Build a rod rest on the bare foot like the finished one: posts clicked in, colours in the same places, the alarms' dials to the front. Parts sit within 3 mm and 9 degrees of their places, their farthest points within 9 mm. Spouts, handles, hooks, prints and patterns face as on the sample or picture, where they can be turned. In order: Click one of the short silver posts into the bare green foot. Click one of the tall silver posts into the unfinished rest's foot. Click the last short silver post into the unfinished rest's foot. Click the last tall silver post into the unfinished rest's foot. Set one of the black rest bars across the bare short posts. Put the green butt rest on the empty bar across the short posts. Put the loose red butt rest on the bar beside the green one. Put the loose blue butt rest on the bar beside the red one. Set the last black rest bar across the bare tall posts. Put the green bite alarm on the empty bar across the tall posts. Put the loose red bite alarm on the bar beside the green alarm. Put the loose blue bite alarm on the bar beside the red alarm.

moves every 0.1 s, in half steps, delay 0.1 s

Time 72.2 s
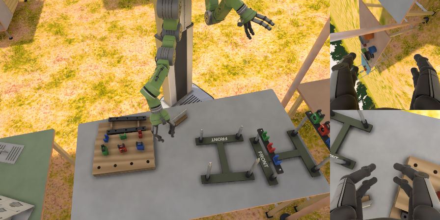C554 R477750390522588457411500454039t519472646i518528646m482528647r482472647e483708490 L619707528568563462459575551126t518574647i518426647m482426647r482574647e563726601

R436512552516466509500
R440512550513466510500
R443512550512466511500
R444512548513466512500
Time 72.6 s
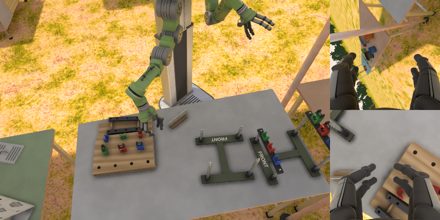C554 R463753401525593472425500433040t519472646i518528646m482528647r482472647e477706489 L619707528568563462459575552126t518574647i518426647m482426647r482574647e563726601

R445512546512466514500
R446512545509466514500
R445516546509466514500
R445516546509466514500
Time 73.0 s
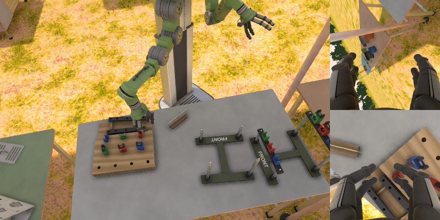C554 R451756412522597485445500417040t519472646i518528646m482528647r482472647e473705489 L619707528568563462459575552126t518574647i518426647m482426647r482574647e563726601

R442514547508466516500
R442516547506466515500e490520507 Le500498500
R439518552505466516500
R435520554504466515500
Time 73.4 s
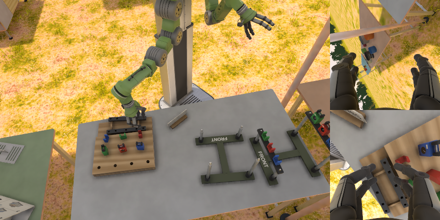C554 R438760421514599495467500405040t519472646i518528646m482528647r482472647e470707490 L619707528568563462459575552126t518574647i518426647m482426647r482574647e563726601

R430524557504468515500
R430528557504470515500
R441524546502478511500
R460518530500486507500
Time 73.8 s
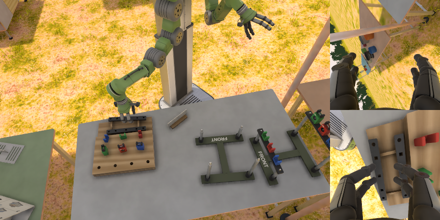C554 R424765433504600500491500400040t519472646i518528646m482528647r482472647e468712494 L619707528568563462459575552126t518574647i518426647m482426647r482574647e563726601

R480510517501492506500
R494504508
R500500503
hold
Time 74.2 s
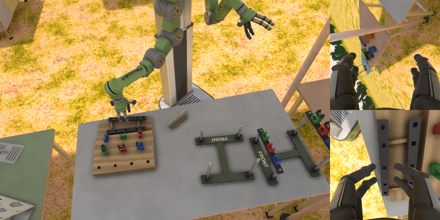C554 R418768437500600501498501400040t519472646i518528646m482528647r482472647e467715495 L619707528568563462459575552126t518574647i518426647m482426647r482574647e563726601

hold
R500520503497500500500
R501542506
R502544504
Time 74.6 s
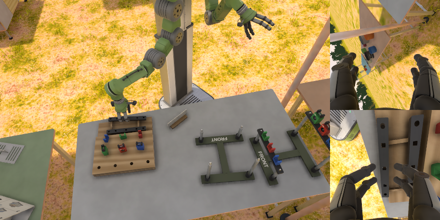C554 R418770437500600500498500400040t519472646i518528646m482528647r482472647e467716496 L619707528568563462459575552126t518574647i518426647m482426647r482574647e563726601

R500532503
R500518503
hold
hold
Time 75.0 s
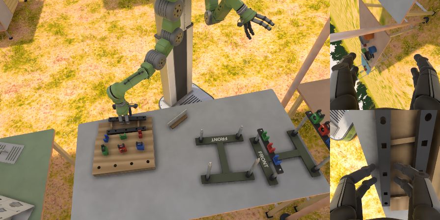C554 R418778438500600500498500400040t519472646i518528646m482528647r482472647e468719496 L619707528568563462459575552126t518574647i518426647m482426647r482574647e563726601

hold
R503500502t500505500i500495500m500494500r500505500
R503502502t500511500i500489500m500488500r500511500
R502502501t500512500i500488500m500487500r500512500
Rt500502499i500497499m500496499r500503499
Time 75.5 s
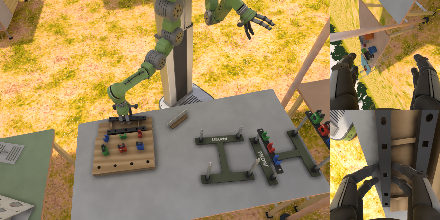C554 R418778438500600500498500400032t519477647i518524646m482524647r482476647e468719497 L619707528568563462459575552126t518574647i518426647m482426647r482574647e563726601

Rt500508496i500487495m500486494r500513495
Rt500517492i500475488m500475487r500524488
Rt500523490i500469485m500468484r500532484
Rm500470485
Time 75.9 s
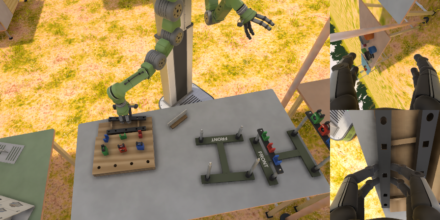C554 R418779438500600500498500400020t519482645i518518645m482517645r482482645e468719497 L619707528568563462459575552126t518574647i518426647m482426647r482574647e563726601

Rr500530485
hold
R502492501
R502470501
R504446501
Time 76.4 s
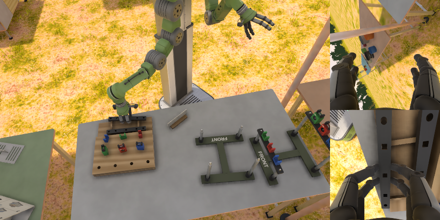C554 R418778438500600500498500400019t519483645i518518645m482517645r482482645e468719497 L619707528568563462459575552126t518574647i518426647m482426647r482574647e563726601

R515440494
R535446484
R561452468500498500500
R584458458
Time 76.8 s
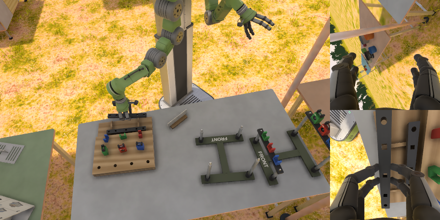C554 R421767436500600499498499400019t519483645i518518645m482517645r482482645e469715496 L619707528568563462459575552126t518574647i518426647m482426647r482574647e563726601

R596462455501496498500e531486486
R601466455e529486484
R601466458500496497500e531486486
R603468462e531482486
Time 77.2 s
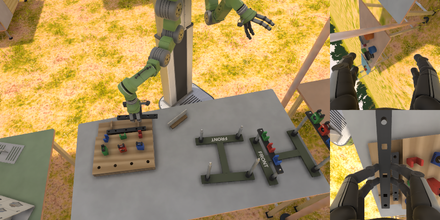C554 R440759426499600500500500400019t519483645i518518645m482517645r482482645e475712494 L619707528568563462459575552126t518574647i518426647m482426647r482574647e563726601

R605468463500496497500 Le502506494
R606468465
R605468466500496500500
R604468468
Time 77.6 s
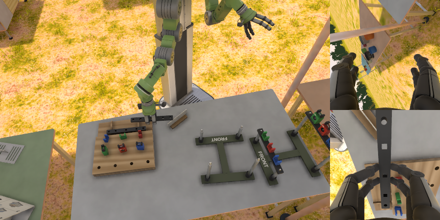C554 R462753418500600500502500400019t519483645i518518645m482517645r482482645e482708491 L619707528568563462459575552126t518574647i518426647m482426647r482574647e563726600

R606470469
R607472470500498497500
R606474475
R608474476498498499500
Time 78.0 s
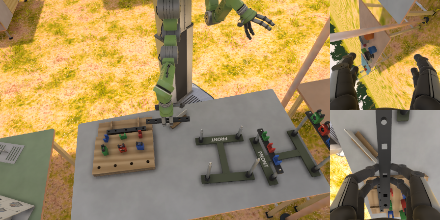C554 R484747411500600500504500400019t519483645i518518645m482517645r482482645e489702486 L619707528568563462459575552126t518574647i518426647m482426647r482574647e563726600

R610476477
R610478477
R610482480
R612486481e547482468
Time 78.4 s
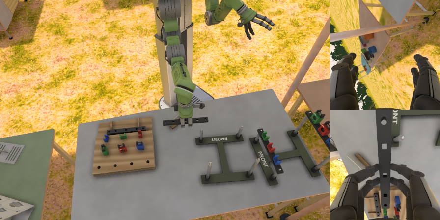C554 R508743405500600500505500400019t519483645i518518645m482517645r482482645e498697480 L619707528568563462459575552126t518574647i518426647m482426647r482574647e563726600

R610490483e550484467
R610494483e552482467
R609500484e554482468
R605508486e556484469 Le498494506
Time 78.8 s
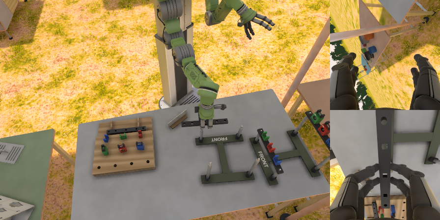C554 R531742401500600500505500400019t519483645i518518645m482517645r482482645e508693473 L619707528568563462459575552126t518574647i518426647m482426647r482574647e563726600

R584512491e545490476
R556514495498500499500e532498484 Le499496502
R528510499
hold
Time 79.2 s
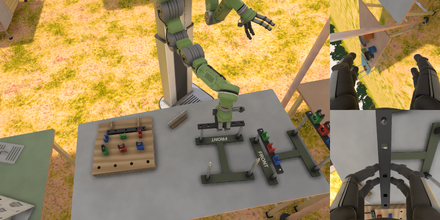C554 R549745398500600500505500400019t519483645i518518645m482517645r482482645e518690468 L619708528568563462459575552126t518574647i518426647m482426647r482574647e563726601

R498498503
hold
hold
hold
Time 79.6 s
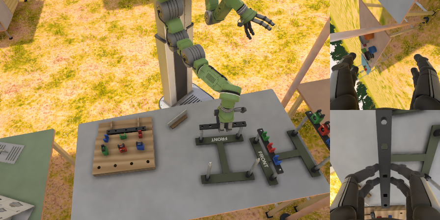C554 R551745398500600500505500400019t519483645i518518645m482517645r482482645e518691468 L619707528568563462459575552126t518574647i518426647m482426647r482574647e563726601

hold
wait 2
R497502500
R496508499501498498500
R497512500
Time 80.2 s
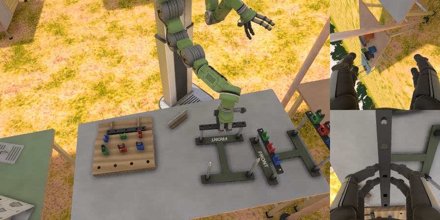C554 R550746397500600500505500400019t519483645i518518645m482517645r482482645e518691468 L619707528568563462459575552126t518574647i518426647m482426647r482574647e563726601

R499510502
R499514502
R499518502
R500512503500500500500
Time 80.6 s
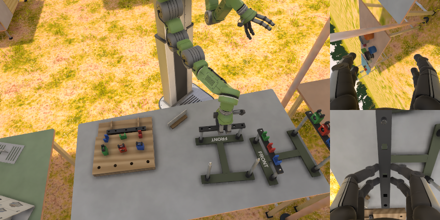C554 R550750397501600501506500400019t519483645i518517645m482517645r482482645e518692467 L619707528568563462459575552126t518574647i518426647m482426647r482574647e563726601

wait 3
Rm500471486
R498496503
hold
hold
R498514503
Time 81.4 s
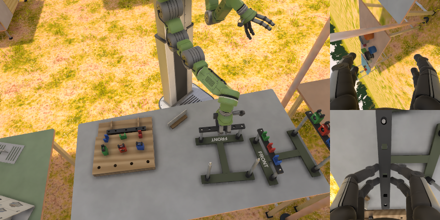C554 R550751397501600501506500400019t519483645i518518645m482517645r482482645e518693467 L619707528568563462459575552126t518574647i518426647m482426647r482574647e563726601

R498532503502500501500
R498542503503500502500
R498546503506500502500
R498546503506500502500m500470485
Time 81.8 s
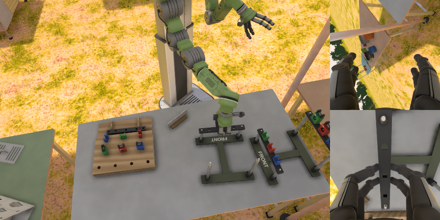C554 R550753397501600501506501400019t519483645i518517645m482517645r482482645e518694467 L619707529568563462459575551126t518574647i518426647m482426647r482574647e563725601

hold
Rt500515493i500478489m500477488r500522489
R498498499m500480490
Rt500513494r500520491
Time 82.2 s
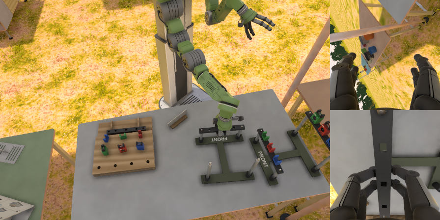C554 R550760397499600504506504400000t519493642i518503640m482505641r482495641e518695466 L620708527568563462459575552126t518574647i518426647m482426647r482574647e563726601

R498492506t500514494i500482491m500479489r500521490
Rt500515493i500482490r500521489
Ri500481489m500478487r500522488
Rt500515492i500480488r500522487
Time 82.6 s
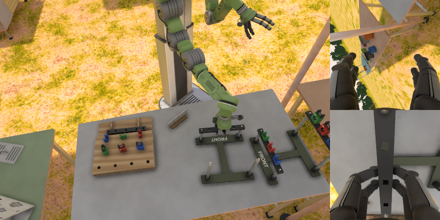C554 R550759398500600503506503400000t519493643i518504641m482505642r482495642e518696466 L619707529568563462459575551126t518574647i518426647m482426647r482574647e563726601

Rt500491503i500506505m500504504r500495504
Rt500490503m500505504
Rt500490504i500514505m500512504r500488504
Rt500489502i500517503m500515502r500485502
